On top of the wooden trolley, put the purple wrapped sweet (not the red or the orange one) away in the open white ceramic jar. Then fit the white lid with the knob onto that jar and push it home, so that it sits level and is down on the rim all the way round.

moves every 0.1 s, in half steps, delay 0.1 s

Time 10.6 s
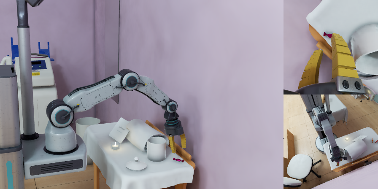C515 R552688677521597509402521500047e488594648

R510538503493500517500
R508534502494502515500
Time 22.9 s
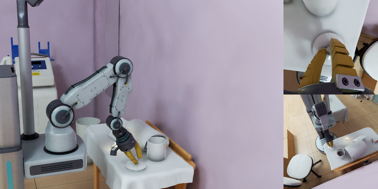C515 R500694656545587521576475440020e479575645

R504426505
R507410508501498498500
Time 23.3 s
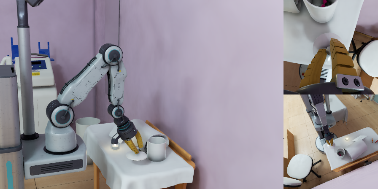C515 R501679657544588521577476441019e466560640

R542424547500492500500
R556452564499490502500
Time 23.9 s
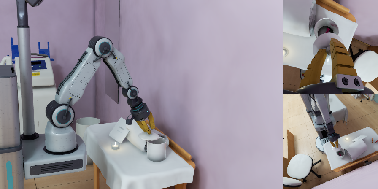C515 R517662675541588524582476448019e458555641

R534502542
R518500521
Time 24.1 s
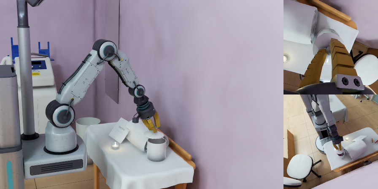C515 R523663682540589524583477450019e462558644

R506500506500500500500
hold
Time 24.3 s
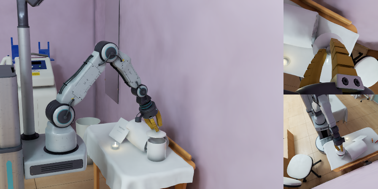C515 R525663684540588525583476450019e463560645

hold
hold
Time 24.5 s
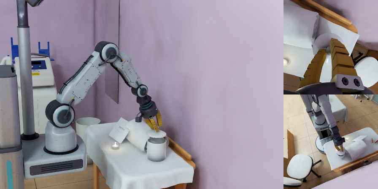C515 R525663684540588525583477450019e463560646

R499498497
R503504499497496501500
R509516500489486503500
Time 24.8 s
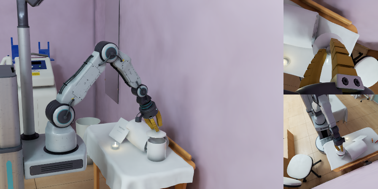C515 R525663684539589525584476450019e463560645

R511524501487484507500
R509526500490492510500
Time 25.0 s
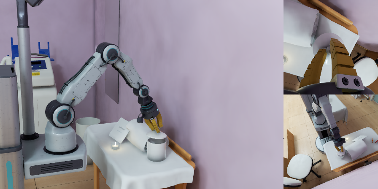C515 R526666685536590523587476457019e465562646

R504524500495498509500
R503520499498500503500
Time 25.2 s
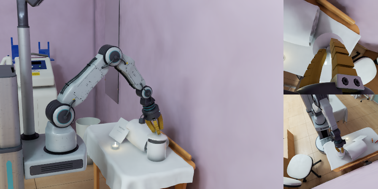C515 R527668685532592520589478459019e467564648

R503512502
R506506501
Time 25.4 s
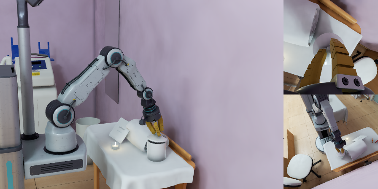C515 R527671685532593520589478459019e468566649

R504504500501500498500
R501506498504500493500
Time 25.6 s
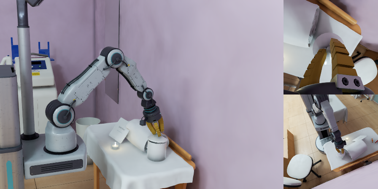C515 R528671686532593520589478459020e469567649

R497508496506500490500
R497508494507500488500
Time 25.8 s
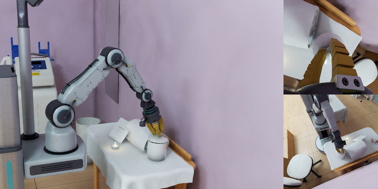C515 R528672686535591522588476459020e469567649

R495508493506500490500
R495510493504500493500
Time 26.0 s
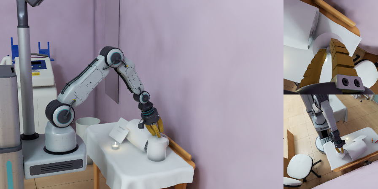C515 R527672686540588525587473458020e468566649

R497512494503500495500
R498516495
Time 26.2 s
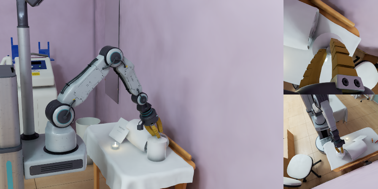C515 R527672685542587526586471457020e468566649

R498516495
hold
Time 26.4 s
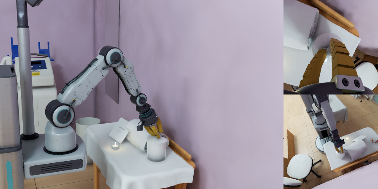C515 R526673685543586527585470457020e468566649

hold
R499508497
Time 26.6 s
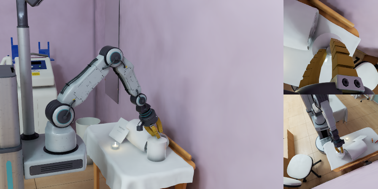C515 R526673685544586527585470457020e468566648

R499500497498500503526
R499500497
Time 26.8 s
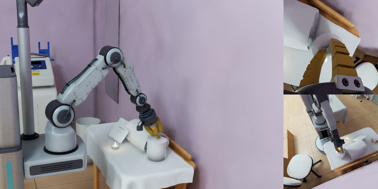C515 R526672685543586527585471457020e468566648

hold
hold
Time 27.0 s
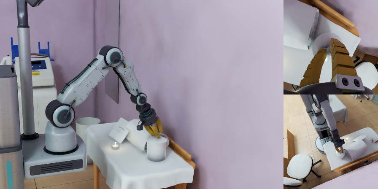C515 R526672685543587526586471457023e468565648

hold
hold
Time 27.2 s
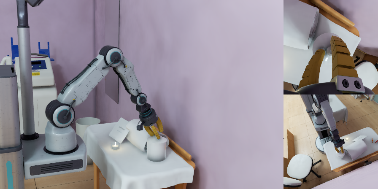C515 R526672685542587526586471457038e468565648

hold
hold
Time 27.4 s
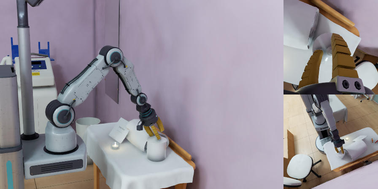C515 R526672685542587526586471457046e468565648

R499496497
R495480493
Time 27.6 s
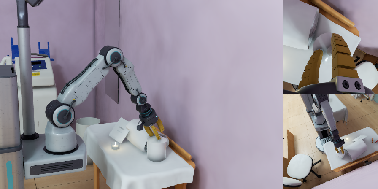C515 R526672685542587526586471457046e468565648

R490460490500500500540
R484442488501500498540
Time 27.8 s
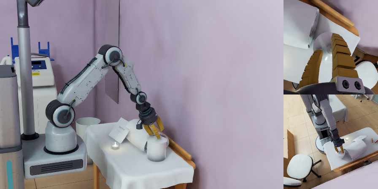C515 R525670684542587526586471457046e467564648

R478430485501500498540
R476418482503500495540
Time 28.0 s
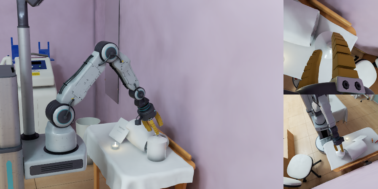C515 R523663683543586527585471457055e463560645

R474414481504500493500
R477426484503500495500
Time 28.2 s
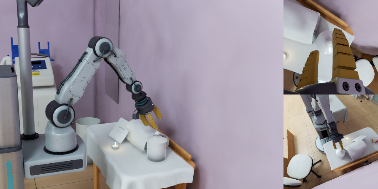C515 R520653681545585528585469457072e457554641

R484446488502500497500
R494472494
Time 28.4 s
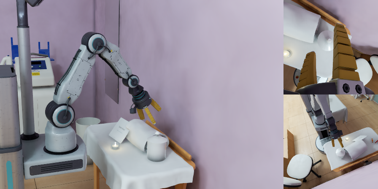C515 R518647680546584529584468457084e450549637

hold
hold
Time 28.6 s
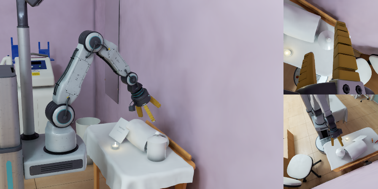C515 R517644679547583529584468456091e447548636

hold
hold
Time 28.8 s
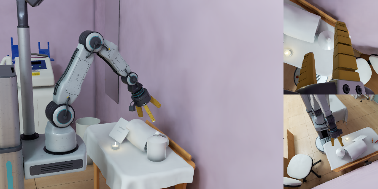C515 R517644679547583529584468456091e447548636

hold
hold
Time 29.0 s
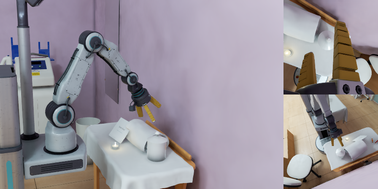C515 R517644679547583529584468456091e447548636

hold
hold
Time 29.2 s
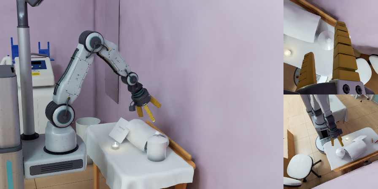C515 R517644679547583529584468456091e448548636

hold
hold
